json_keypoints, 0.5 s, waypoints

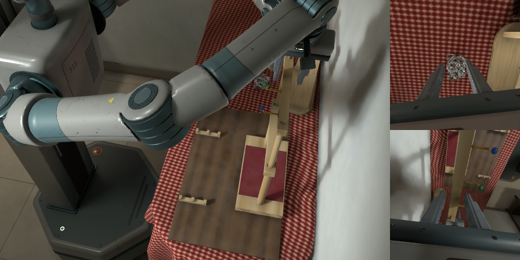R 683 -21 434, -1 25 -97, -100 -2 0, 45. L 625 389 60, 0 0 -100, 99 11 0, 51. Base. Camera 616 -713 1113, -13 58 -80, 97 22 0
{"right": {"points": [684.1, -52.0, 550.0, 715.8, -20.7, 434.0, 650.9, -22.1, 434.0]}, "left": {"points": [625.2, 389.1, 180.4, 660.4, 392.8, 60.4, 590.0, 384.9, 60.4]}, "base": [0.0, 0.0, 0.000]}

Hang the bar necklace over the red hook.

{"right": {"points": [604.2, -83.0, 587.2, 639.3, -50.4, 472.1, 571.4, -51.9, 471.0]}, "left": {"points": [618.6, 407.2, 150.0, 651.7, 418.3, 29.9, 584.7, 395.1, 30.2]}, "base": [-0.1, -0.1, 0.000]}
